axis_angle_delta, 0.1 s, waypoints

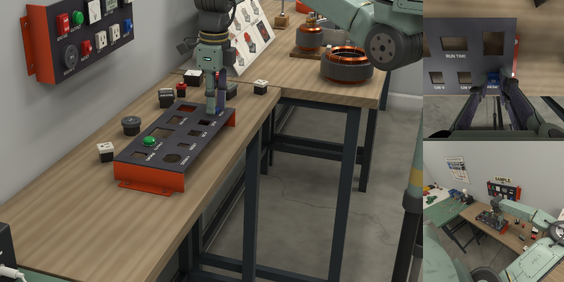R 554 277 66, 1 0 -100, 17 -98 0, 22. Camera -55 1325 578, 45 -77 -45, -86 -51 0

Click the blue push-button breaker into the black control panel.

position: 0.1 0.1 -0.1; rotation: -0.26 0.29 0.92 0.4; gripper: 2.9
